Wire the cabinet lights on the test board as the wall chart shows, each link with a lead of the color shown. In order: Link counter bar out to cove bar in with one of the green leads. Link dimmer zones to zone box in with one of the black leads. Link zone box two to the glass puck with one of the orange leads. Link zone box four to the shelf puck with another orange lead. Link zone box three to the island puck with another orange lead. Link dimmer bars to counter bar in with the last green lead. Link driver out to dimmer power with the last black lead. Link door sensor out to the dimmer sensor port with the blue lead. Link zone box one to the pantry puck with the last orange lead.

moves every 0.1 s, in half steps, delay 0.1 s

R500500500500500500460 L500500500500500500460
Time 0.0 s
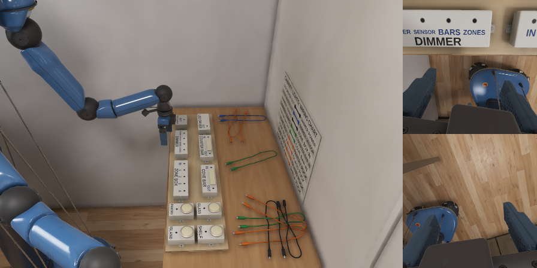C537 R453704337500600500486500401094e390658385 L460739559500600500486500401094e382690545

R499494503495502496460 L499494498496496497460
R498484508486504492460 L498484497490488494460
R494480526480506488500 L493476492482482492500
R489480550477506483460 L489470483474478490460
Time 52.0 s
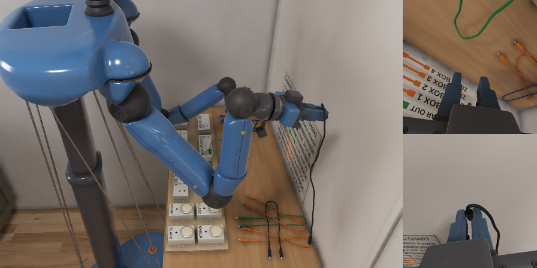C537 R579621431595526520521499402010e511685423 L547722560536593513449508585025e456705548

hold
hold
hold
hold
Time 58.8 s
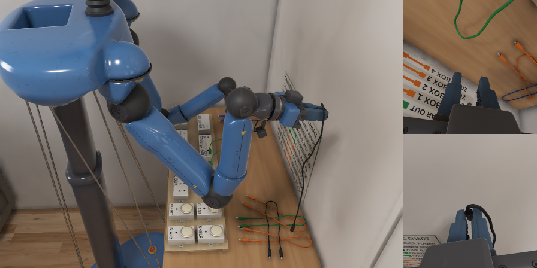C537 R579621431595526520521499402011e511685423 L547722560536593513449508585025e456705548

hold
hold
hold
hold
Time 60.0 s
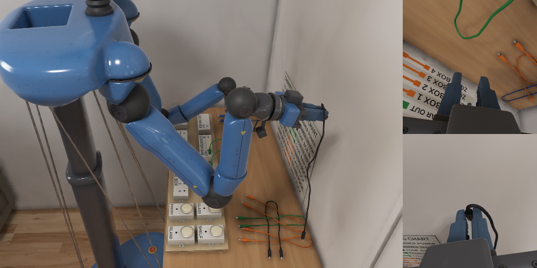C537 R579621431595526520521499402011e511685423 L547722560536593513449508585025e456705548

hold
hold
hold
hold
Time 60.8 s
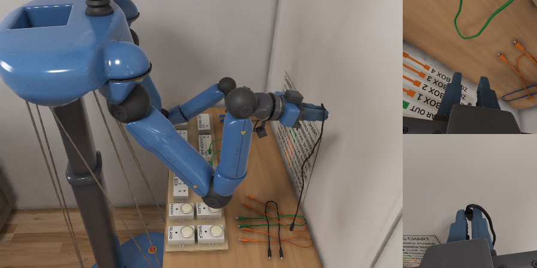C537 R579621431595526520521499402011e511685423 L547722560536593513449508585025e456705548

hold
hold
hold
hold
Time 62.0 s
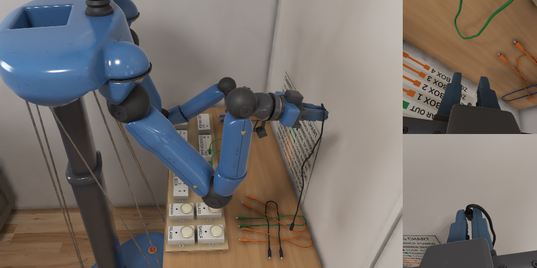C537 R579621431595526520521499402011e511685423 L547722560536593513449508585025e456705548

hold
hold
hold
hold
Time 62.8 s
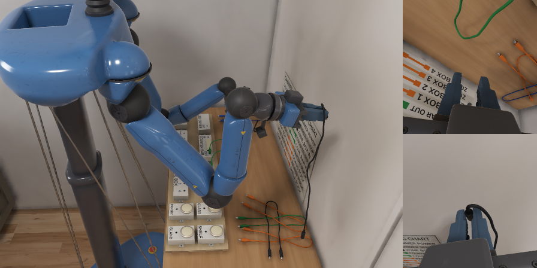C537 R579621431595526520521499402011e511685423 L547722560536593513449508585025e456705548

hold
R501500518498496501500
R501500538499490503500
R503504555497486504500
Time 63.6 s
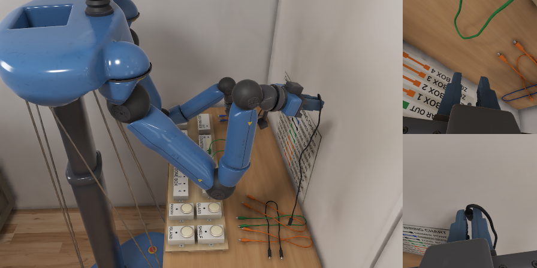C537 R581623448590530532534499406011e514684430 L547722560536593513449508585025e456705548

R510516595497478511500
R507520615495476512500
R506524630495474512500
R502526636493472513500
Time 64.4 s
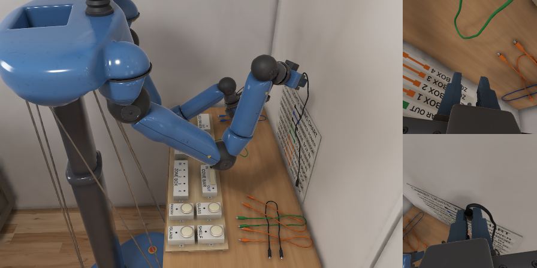C537 R583634502565549557565501424011e516680458 L547722560536593513449508585025e456705548

R492528617490482510500
R487526596491486509500
R485522579495488507500
R486520570494490506500
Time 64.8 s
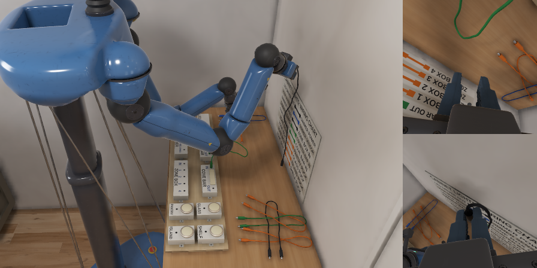C537 R581641526554558561574502433011e515676472 L547722560536593513449508585025e456705548

R489520566493490504500
R491516558493492504500
R492518548495494503500
R492544523493496504500
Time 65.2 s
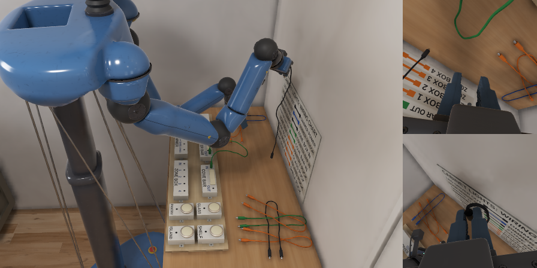C537 R579645540547563561579501438011e513674479 L547722560536593513449508585025e456705548

R487576493492498507500
R478600469491500509500
R472612449490500510500
R464614435490500510500
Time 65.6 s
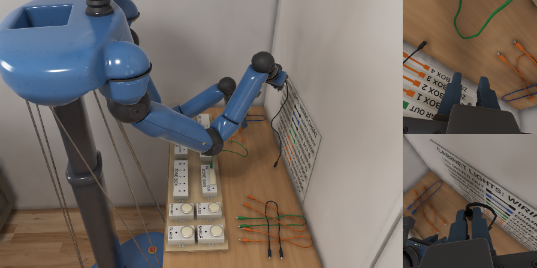C537 R575663538543570558579501439011e507681477 L547722560536593513449508585025e456705548

R457610428490502510500
R454602421490504510500
R450594414488504511500
R447586408488506511500
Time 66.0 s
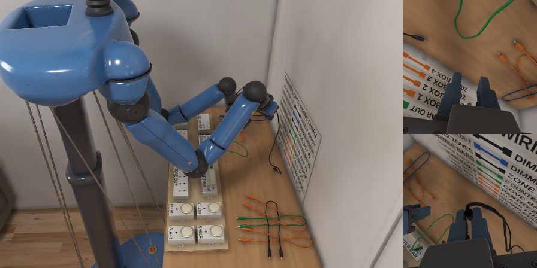C537 R566687521538577551578503438011e494695465 L547722560536593513449508585025e456705548

R446578402490508510500
R443570397490510510500
R439564394490512510500
R437554391490514510500
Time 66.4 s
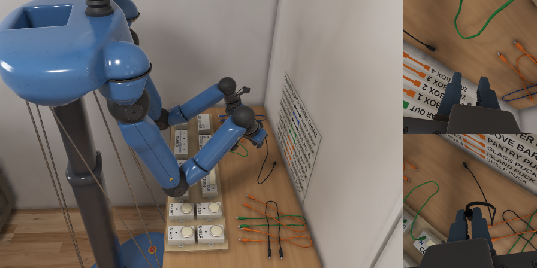C537 R553704499535583543574504432011e478705452 L547722560536593513449508585025e456705548

R433546388490516510500
R432536387489520509500
R431528385488522507500
R436524394488524507500
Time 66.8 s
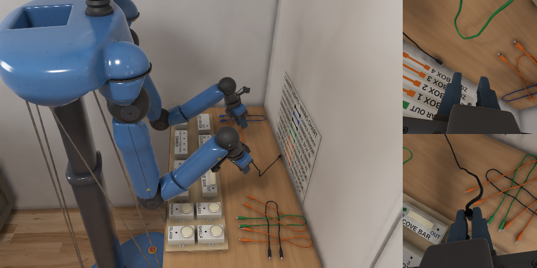C537 R539714474534588532564503423011e458710443 L547722560536593513449508585025e456705548

R449526412490524506500
R479536462
R508542510
R512528518499500498500
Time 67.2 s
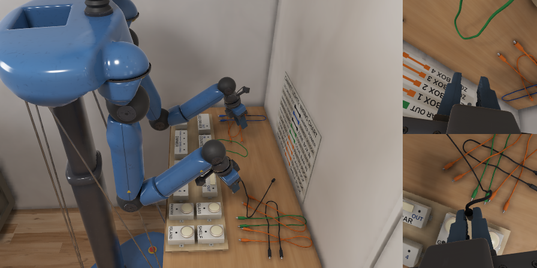C537 R530721460535591523553500415011e443709440 L547722560536592513449508585025e456705548

R507508508
hold
hold
hold
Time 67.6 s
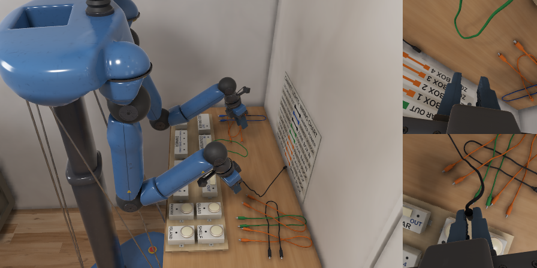C537 R532723462536591522554500416011e442709440 L547722560536593513449508585025e456705548

hold
hold
hold
hold
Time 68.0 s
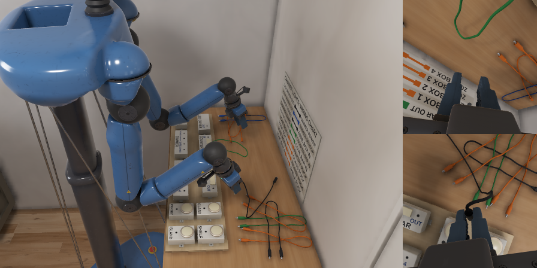C537 R532723462536591522553500416011e442709440 L547722560536593513449508585025e456705548

hold
R498490513503496494500 L499484503503484498500
R498482526507490484500 L500470504510468497500
R499484544511484483500 L504470511514454497500
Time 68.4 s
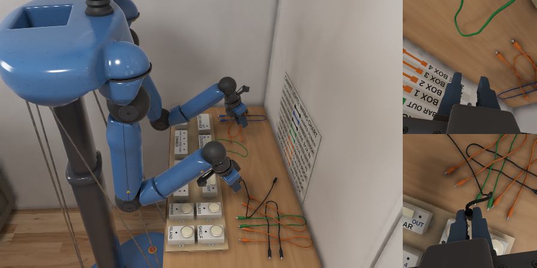C537 R532722463537590524554500416011e441709439 L547721560535592515444508583025e457705548

R500488562512480484500 L507476521518442495500
R502490574515478485500 L510486531521436493500
R503494580517476486500 L510498538523434492500
R504496582517476486500 L512508542526436490500
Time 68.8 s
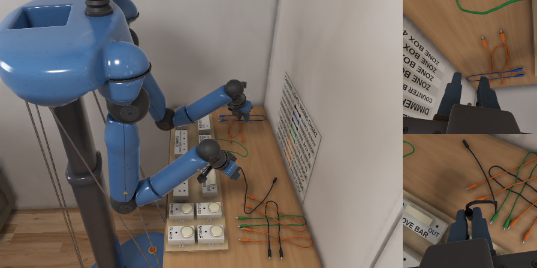C537 R532719478544581539567500426011e438709438 L549715566525586544412501548025e463703544

R504496582517480486500 L512516542533440489500
R501498572518484488500 L511520540538444486500
R501500559517486489500 L509522536543450483500
R500500541514490488500 L506516527545460482500
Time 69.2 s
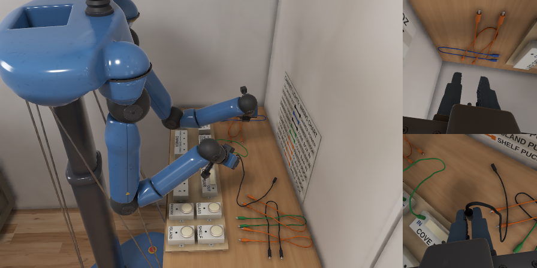C537 R533719493545572553576501435011e438709436 L551719574508572569400502510025e470700542

R499500523510496490500 L503510514540472482500
R499498510 L503504505524486489500
hold
hold
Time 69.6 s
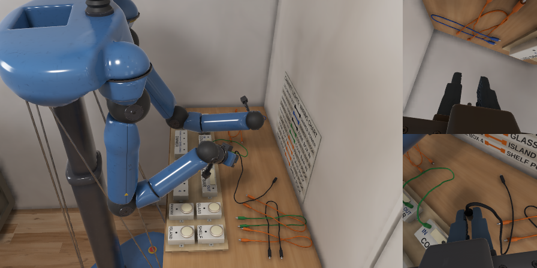C537 R533719500547564561579500439011e436708434 L552721578498549587402514489025e475697539

R500500500
hold
hold
B500500496
B500500484
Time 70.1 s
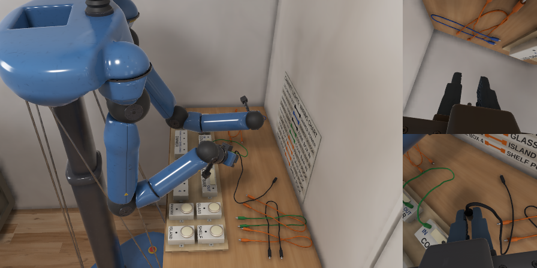C537 R533719500547565560579500439011e436708434 L552721578498550587402514489025e475697539

B500500467
B500500452
B500500442
B500500436
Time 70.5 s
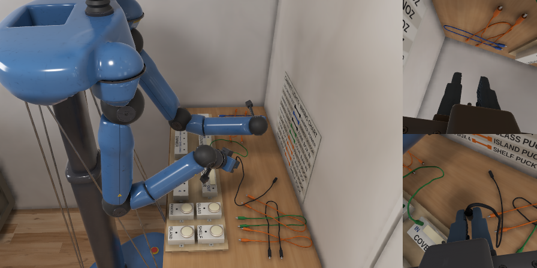C537 R533719489552565556573500432011e431708433 L560721566506550586401514499025e479697534

B500500436
B500500442
B500500452
B500500467
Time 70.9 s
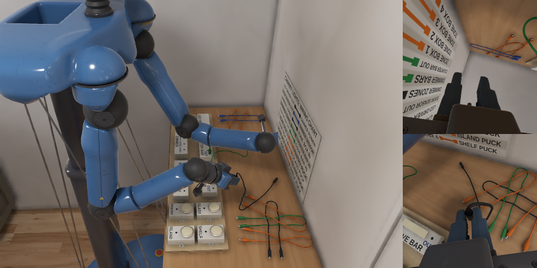C537 R531719467562564545559500419011e420708432 L572721537522550584403514517025e487697522

L499500503 B500500484
hold
hold
hold
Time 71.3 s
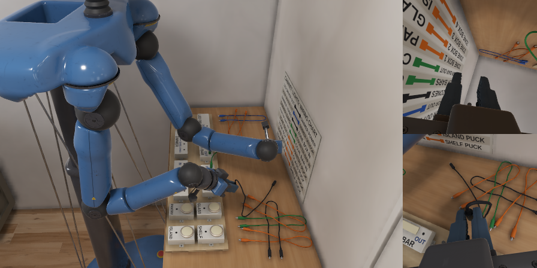C537 R530719461564564541554500416011e417708432 L574721528527550582404514523025e488697518

hold
hold
hold
hold
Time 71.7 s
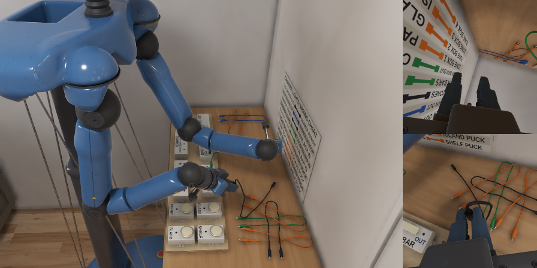C537 R530719461564565541554500416011e417708432 L575721528527550582404514523025e488697518

L500516484497506506500
L500534463493512513500
L500552447488520516500
L504568436485524518500
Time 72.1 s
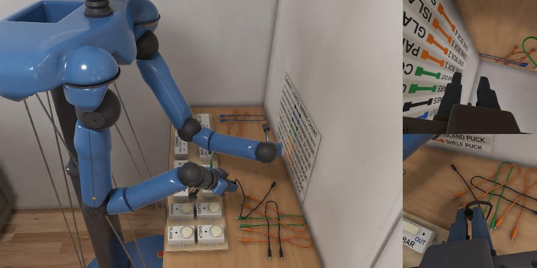C537 R530719461564565541554500416011e417708432 L575725524528553580404510527025e488696517

L503580435481526520500
L503586439479528521500
L505590451480526518500
L507586467480520513500
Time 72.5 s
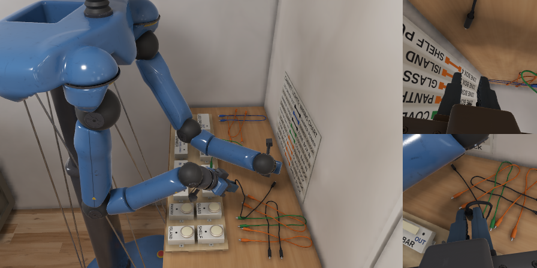C537 R530719461564565541554500416011e417708432 L575742510534567566411501545025e488696514

L507568484484514509500
L506546499491510505500
L504524503497506502500
hold
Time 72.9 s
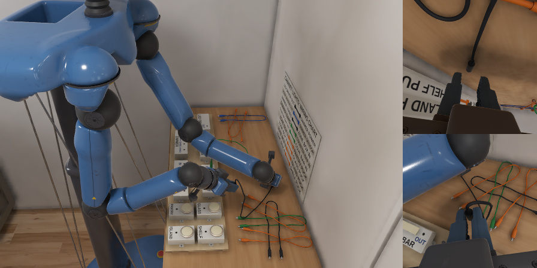C537 R530719461564565541554500416011e417708432 L577758506535576555416500555025e489695515

hold
hold
L503510505497502499500
L508520510
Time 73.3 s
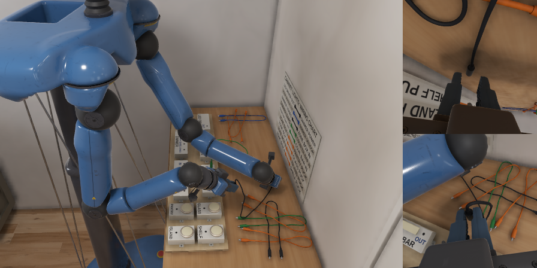C537 R530719461564565541554500416011e417708432 L577759506536576554417500556025e489696515

L510522513
L510518513
L506514510
L506508506
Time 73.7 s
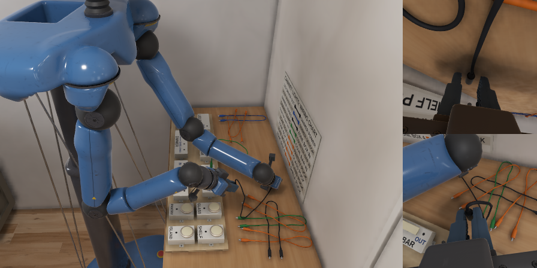C537 R530719461564565541554500416011e417708432 L579763509536577553417500556025e490695515

L502504503
L501502502500500500475
hold
hold
